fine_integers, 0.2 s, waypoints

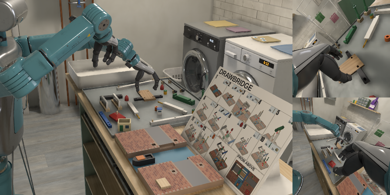R 506 -276 294, -26 27 -93, 71 71 1, 38, tips 15 20 124, 21 74 126, 4 73 125. L 724 64 49, 0 0 -100, -99 -16 0, 69, tips 15 -5 124, 21 -88 125, 4 -89 125. Base. Camera 463 -1486 673, 15 91 -39, 99 -16 1
50649,-27602,29369,-10643,-25681,-2157,3799,1526,2021,12450,2120,7362,12584,380,7277,12495,72391,6443,4885,23890,-20392,-10,6930,1505,-461,12413,2104,-8850,12511,418,-8933,12532,0,0,0

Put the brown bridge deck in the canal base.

50664,-27606,29357,-10813,-25602,-2084,3874,1530,2003,12452,2115,7419,12581,382,7283,12491,72391,6443,4085,23891,-20393,-5,6871,1530,-520,12403,2100,-8853,12508,418,-8950,12533,1,2,1
